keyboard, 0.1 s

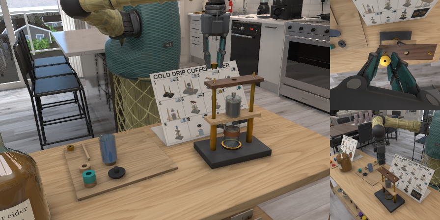R 148 215 907, -1 100 0, 100 1 0, 24. Camera 571, -2 38 92, 100 5 0

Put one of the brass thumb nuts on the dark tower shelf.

> d1 x9
